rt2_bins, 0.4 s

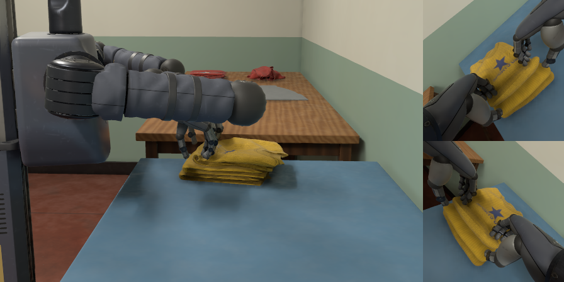R 356 102 69, 3 9 -100, 100 3 3, 32, tips 15 23 124, 21 70 126, 4 70 125, -13 71 121, -27 72 110. L 401 238 69, -4 -13 -99, -82 57 -4, 31, tips 15 -24 124, 21 -70 125, 4 -71 125, -13 -71 122, -28 -73 109. Base. Camera 97 -1288 438, 21 95 -23, 98 -21 0

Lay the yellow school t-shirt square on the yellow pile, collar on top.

0 127 129 128 128 127 128 155 128 125 128 128 131 128 128 131 128 128 130 128 128 131 128 127 127 128 128 127 128 156 128 132 128 128 125 128 128 126 128 128 125 128 128 125 128 128 128 128
